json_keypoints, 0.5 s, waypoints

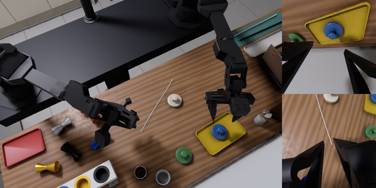R 502 -69 101, 4 50 -87, 85 44 29, 20. L 662 208 97, 42 -26 -87, 50 87 -3, 66. Camera 792 -131 826, -44 16 -88, 46 89 -7
{"right": {"points": [496.7, -128.4, 205.1, 484.7, -77.4, 95.3, 518.5, -59.8, 107.1]}, "left": {"points": [612.1, 240.0, 202.0, 683.4, 245.4, 96.4, 640.4, 171.0, 98.6]}}

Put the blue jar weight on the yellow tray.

{"right": {"points": [493.2, -130.1, 214.8, 483.3, -78.5, 105.2, 516.2, -61.6, 117.0]}, "left": {"points": [609.2, 241.1, 213.4, 680.5, 246.6, 107.8, 637.6, 172.1, 110.0]}}
